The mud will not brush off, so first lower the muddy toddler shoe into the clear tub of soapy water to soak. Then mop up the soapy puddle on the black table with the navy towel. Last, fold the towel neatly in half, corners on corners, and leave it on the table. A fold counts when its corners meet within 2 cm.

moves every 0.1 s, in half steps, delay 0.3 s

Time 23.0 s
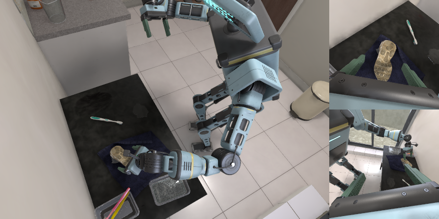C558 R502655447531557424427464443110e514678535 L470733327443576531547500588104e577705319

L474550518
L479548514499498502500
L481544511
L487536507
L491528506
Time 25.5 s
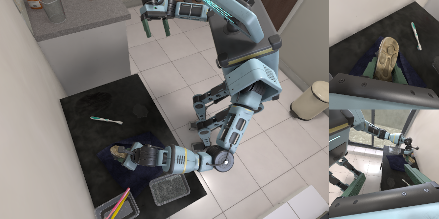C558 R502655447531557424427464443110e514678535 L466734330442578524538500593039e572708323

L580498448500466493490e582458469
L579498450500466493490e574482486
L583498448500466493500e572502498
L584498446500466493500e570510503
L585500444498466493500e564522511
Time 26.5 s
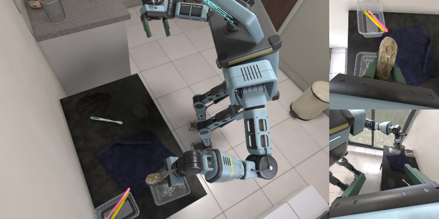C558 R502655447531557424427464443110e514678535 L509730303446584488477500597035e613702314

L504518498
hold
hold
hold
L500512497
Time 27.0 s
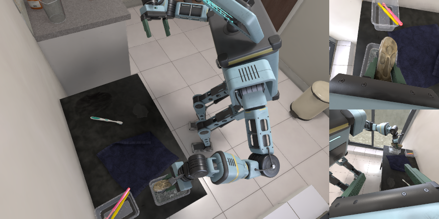C558 R502655447531557424427464443110e514678535 L516736299450585483468500595035e619707317

L499524494
L500532493
L500536493
L501536496
L501530498
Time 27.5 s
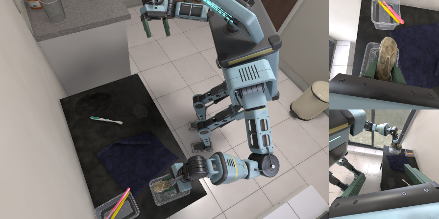C558 R502655447531557424427464443110e514678535 L516739298449585483468500595035e619708318

L500528500
L500526500
L500526500
L501522498
L500512500
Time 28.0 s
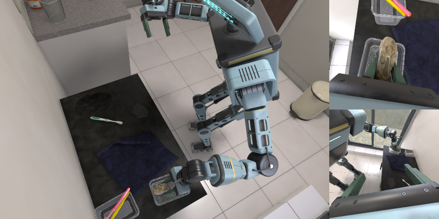C558 R502655447531557424427464443110e514678535 L516748297449585483468500595035e619710320

hold
L500500500500500500490
L500502500500500500490
L498506499500500500490
L498506499499500502490
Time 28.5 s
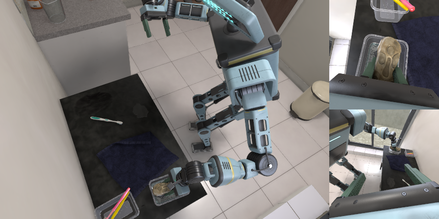C558 R502655447531557424427464443110e514678535 L516751297450585483468500595044e620712320

L498506499499500504490
L498506499498500506490
L498504499499500504490
L498504499498500503490
L498504499498500503490
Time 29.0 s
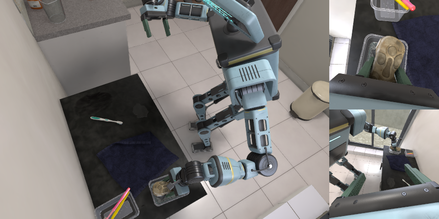C558 R502655447531557424427464443110e514678535 L516751298451586484468500595055e619711320

L498506499499500504490
hold
hold
L500500500500500500500
hold
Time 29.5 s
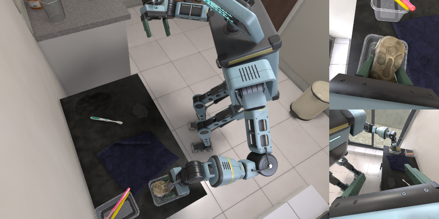C558 R502655447531557424427464443110e514678535 L516751297451586484468500595057e619711320

hold
hold
hold
L500500500500500500500
hold
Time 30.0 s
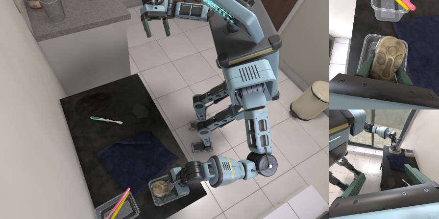C558 R502655447531557424427464443110e514678535 L516751298451586484468500595058e619711320

hold
hold
L500500500500500500500
hold
hold
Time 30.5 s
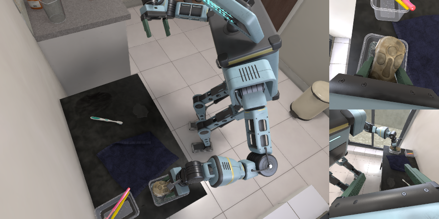C558 R502655447531557424427464443110e514678535 L516751298452586484468500595058e619710319

hold
R500500500500500500460 L500500500500500500515
R500500500500500500460
R500500500500500500460
R500500500500500500460
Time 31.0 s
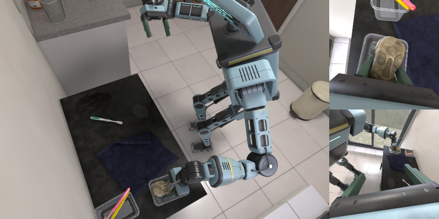C558 R502655447531557424427464443110e514678535 L516751298452586484468500595059e619710319

R500500500500500500460
R500500500500500500468
hold
hold
hold
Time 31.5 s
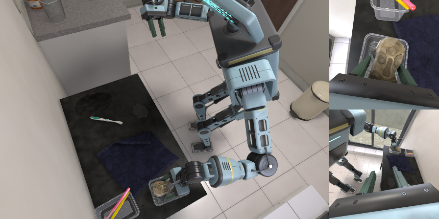C558 R502655447531557424427464443040e514678535 L516751298452586484468500595073e619710319

R500510493501502498500 L498498499499500502500
R502524481502506497500 L498496499498500506500
R504536468501508496500 L498486499
R508542460501510496500 L499476502
R508556450503514492500 L499462502
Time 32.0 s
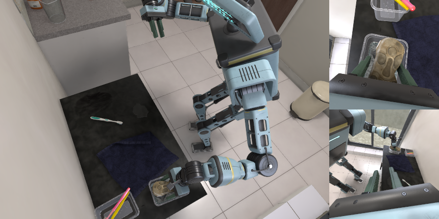C558 R502656446531557424426465443029e514678535 L516750297451586483468500595073e619710319

R508568440504516491500 L502454507
R509578432504518491500 L504448518499502502500
R511580430503518492500 L506448532499506502500
R511580430503518492500 L506458548499508504500
R509580432504520491500 L508472562499508504500
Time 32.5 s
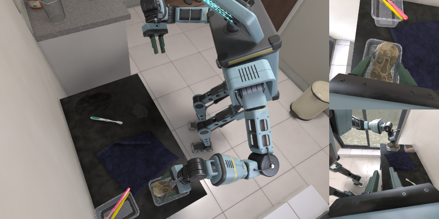C558 R504671433525558422417471452029e515685532 L516742299450585483468500595073e620709319

R509580432504520491500 L509488567499508504500
R511580430504520491500 L509498570499510504500
R509580432504518491500 L509504570498510506500
R511580430504518491500 L511506571498510506500
R509580432504520491500 L511516569500510507500
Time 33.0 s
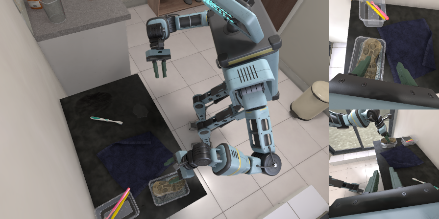C558 R507693414516559421408480466029e516695524 L518734313445583486475500597073e623709320

R509580432504520491500 L513528565500512507500
R509580432504520491500 L515540552500512507500
R511580430505518494500 L515550539501512506500
R511580430505518494500 L515554524501510506500
R508578433504520491500 L513552513499508504500
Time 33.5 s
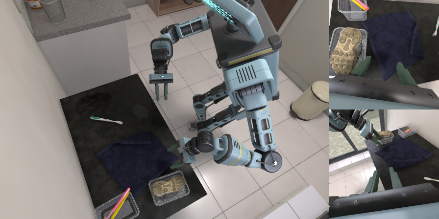C558 R509714395508562422402490482029e520704511 L521738332439579490485501599073e628715325

R507570442503518492500 L512546504499506504500
R506556452502514494500 L509538502500504503500
R506544462504510495500 L507528500
R503536470502508497500 L504518501500502500500
R502522481501506498500 L502510501
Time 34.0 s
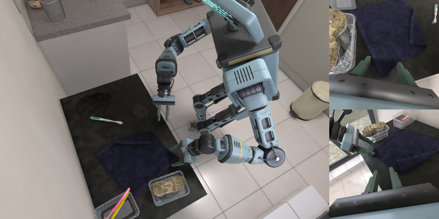C558 R512735378500565424400497497029e526712496 L525751336435576495493500600073e637719333

R500510493
hold
hold
L500498500500500500460
L502500501500500500460
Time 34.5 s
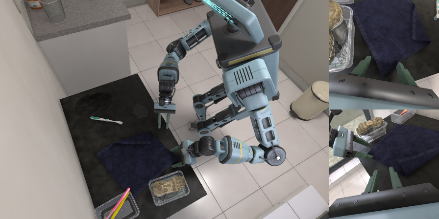C558 R513741373498566425400500503029e530714489 L526755336435576496494500600073e639720335

L506504502500500500464
L509506504
L509504504
L509506504
L508506503
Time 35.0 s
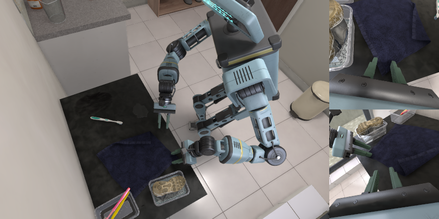C558 R513741373498566425400500503029e530714489 L526755336435576496494500600037e639720335

L506508505
L505508504
L504510501
L503512500
L500512500
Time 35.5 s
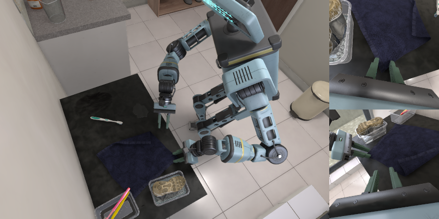C558 R513741373498566425400500503029e530714489 L529757338435576496494500600030e641720337

L500500500
hold
L498502499500500500500
hold
hold
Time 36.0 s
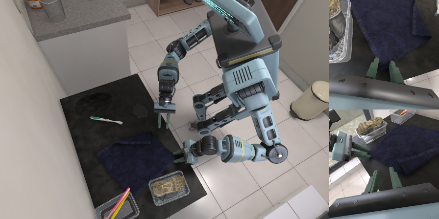C558 R513741373498566425400500503029e530714489 L529758338435576496494500600030e642720338

hold
hold
L502502501
L500504500
hold
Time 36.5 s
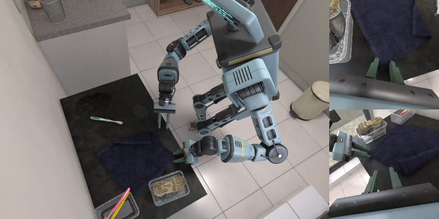C558 R513741373498566425400500503029e530714489 L529758338435575496494501600030e642720338

L500506500
hold
hold
L500506500501500498490
L500506500501500498490
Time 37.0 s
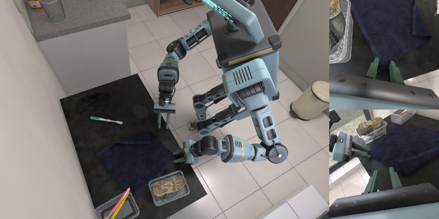C558 R513741373498566425400500503029e530714489 L529758338434575495494501600030e642720338

L500506500500500500490
L500506500498500499490
L501506498500500497490
L501506498501500498490
L501506498501500498495
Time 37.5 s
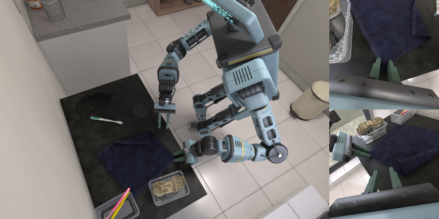C558 R513741373498566425400500503029e530714489 L529758338434575496494501600020e642720338

L501506498501500498495
hold
hold
L500506500498500499500
hold
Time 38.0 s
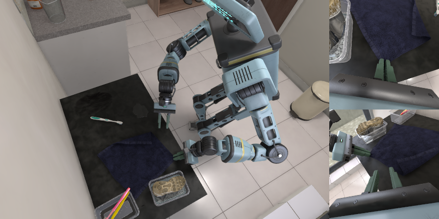C558 R513741373498566425400500503029e530714489 L529758338434575496494500600005e642720338

hold
hold
hold
hold
hold
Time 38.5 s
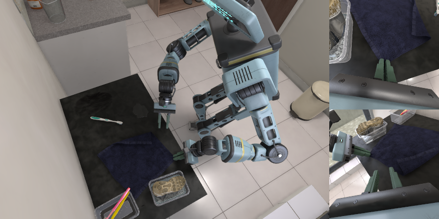C558 R513741373498566425400500503029e530714489 L529758338434575496494501600004e642720338

hold
hold
hold
hold
hold
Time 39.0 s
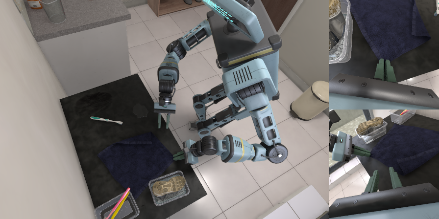C558 R513741373498566425400500503029e530714489 L529758338434575495494501600004e642720338

hold
hold
hold
hold
hold
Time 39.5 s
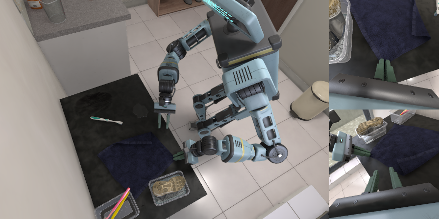C558 R513741373498566425400500503029e530714489 L529758338434575495494501600004e642720338

hold
hold
hold
hold
hold
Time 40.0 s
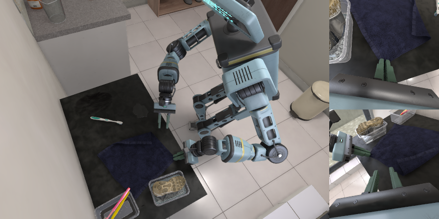C558 R513741373498566425400500503029e530714489 L529758338434575495494501600004e642720338

hold
hold
hold
hold
hold
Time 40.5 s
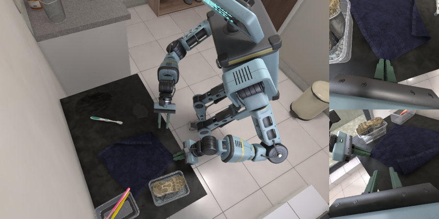C558 R513741373498566425400500503029e530714489 L529758338434575495494501600004e642720338

hold
hold
hold
hold
hold
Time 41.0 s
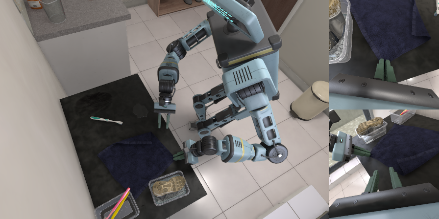C558 R513741373498566425400500503029e530714489 L529758338434575495494501600004e642720338

hold
hold
hold
hold
hold
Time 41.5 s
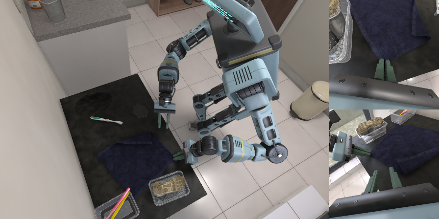C558 R513741373498566425400500503029e530714489 L529758338434575495494501600004e642720338

hold
hold
hold
L503504502501502498500
R500502497 L510500510501506498500
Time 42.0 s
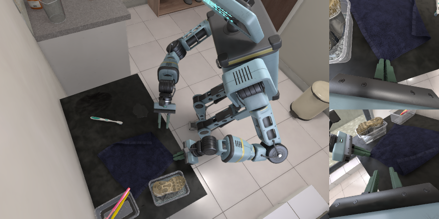C558 R513741373498566425400500503029e530714489 L529758338434575495494501600004e642720338

R499506494 L519494522501512498500
R498510493 L527488533500520497500
R497514490 L536486542500528497500
R497518488 L544490548500534497500
R497520488 L550494550501538498500
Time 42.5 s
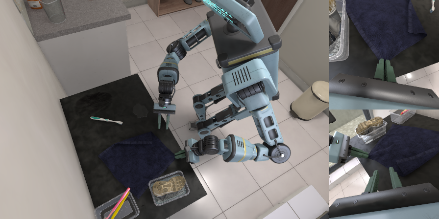C558 R513742372498566425400500503029e530714488 L531757340435576499499500600004e644718338

R497520488 L551496552500540500500
R497520488 L548498549500536500500e521440483
R496518489 L542500544501530498500
R496514492 L533500533500524497500
R498508493 L523500523500518497500
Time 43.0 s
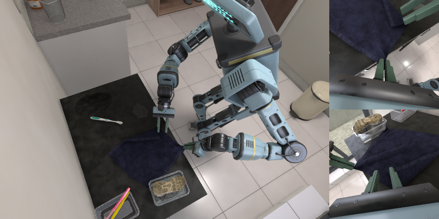C558 R512747369498566425400500503029e532714485 L544755354439577520533501595004e653705334

L512500514501510498500
hold
hold
hold
R502502501
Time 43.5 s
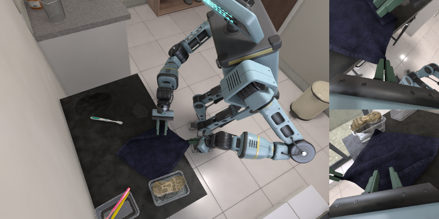C558 R511749367498566425400500503029e534714482 L550755361445578530547500588004e655696331

R503506502
R505508504
R506508502
R506508502
R505508504
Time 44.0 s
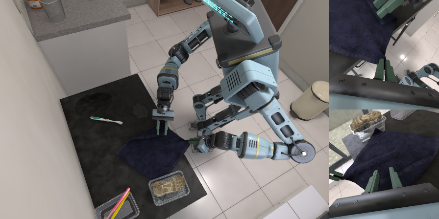C558 R511750367498566425400500503029e534715483 L550755361445578530548500588004e655696331

R505510504
R505510504
R506508502
R506508502
R503510502
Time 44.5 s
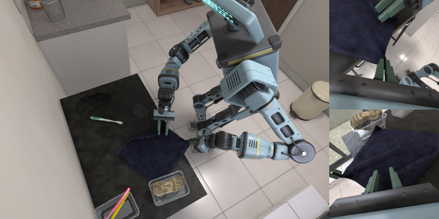C558 R513753368498566425400500503029e534716484 L550755361445578530548500588004e655696331

R502512501
R500510500
R500510500
R500510500
R500512500
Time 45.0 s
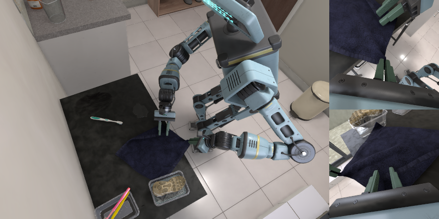C558 R514755369498566425400500503029e535718484 L550755361445578530548500588004e655696331

R500510500
R500510500
R500512500
R502514501
R500500500
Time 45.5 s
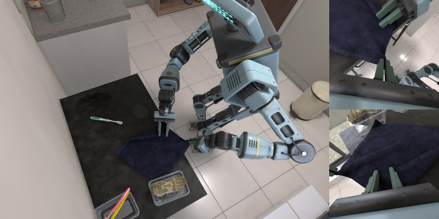C558 R514758369498566425400500503029e536718484 L550755361445578530548500588004e655696331

hold
hold
hold
hold
hold
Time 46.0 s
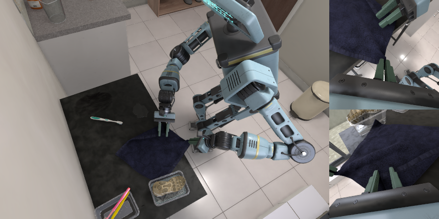C558 R514758369498566425400499503029e536718484 L550755361445578530548500588004e655696331

hold
R502504501
hold
R500506500
hold
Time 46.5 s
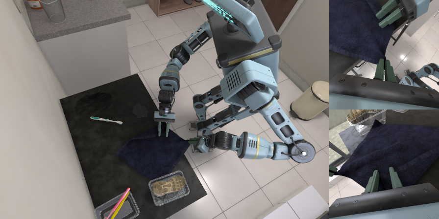C558 R514758369498566425400500503030e536718484 L550755361445578530548500588004e655696331

hold
R502506501501500498490
R502506501501500498490
R500506500501500498490
R500506500501500498490
